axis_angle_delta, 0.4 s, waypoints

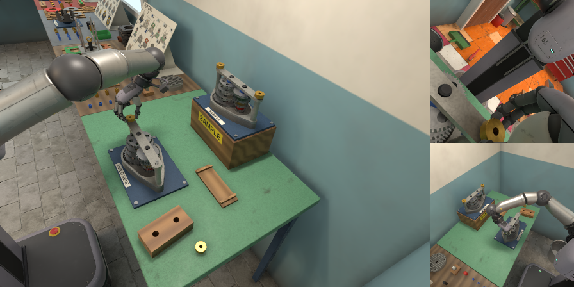R 459 -15 143, 0 -1 -100, -100 3 0, 22, tips 14 21 104, 20 57 105, 4 55 105, -8 37 47. Base. Camera 301 -685 636, 46 59 -67, 84 -54 10

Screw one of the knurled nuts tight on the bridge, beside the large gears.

position: 0.1 -0.1 -0.2; rotation: 0.01 0.00 -1.00 55.7; gripper: 0.7; thumb: 0.1 1.9 -0.6; index: -0.2 -1.1 -0.3; middle: 0.0 -0.9 -0.3; ring: 0.0 0.0 0.0
base: 0.0 0.0 0.0
